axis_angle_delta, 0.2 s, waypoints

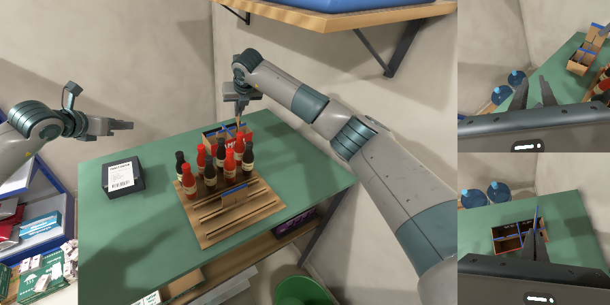R 849 -100 1027, 50 2 -87, 4 -100 0, 2. L 738 288 1066, 77 -29 -57, -34 -94 1, 27. Base. Head -5 42. Camera 140 -5 1461, 74 -6 -67, -8 -100 0

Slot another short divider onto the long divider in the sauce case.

right position: 0.1 0.0 -1.4; gripper: 0.0
left position: 0.0 0.0 0.0; rotation: 0.99 -0.07 0.12 0.1
base: 0.0 0.0 0.0
